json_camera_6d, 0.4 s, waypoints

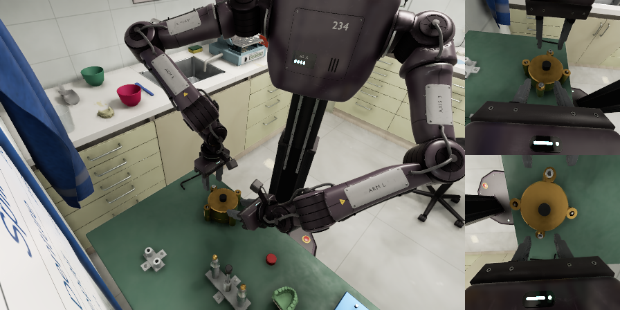R -66 90 876, -4 75 66, -68 47 -57, 48. L 16 160 800, -58 7 81, 71 -44 54, 47. Camera 1631, 4 -74 -67
{"right": {"position": [-0.066, 0.090, 0.876], "rotation": [0.736, 0.474, -0.483, -0.675, 0.468, -0.571], "gripper": 0.048}, "left": {"position": [0.016, 0.160, 0.800], "rotation": [-0.396, -0.893, -0.212, 0.711, -0.445, 0.545], "gripper": 0.047}}

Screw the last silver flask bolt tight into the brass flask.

{"right": {"position": [-0.048, 0.026, 0.858], "rotation": [0.862, 0.350, -0.365, -0.499, 0.470, -0.728], "gripper": 0.082}, "left": {"position": [0.063, 0.145, 0.752], "rotation": [-0.481, -0.830, -0.281, 0.555, -0.536, 0.636], "gripper": 0.082}}
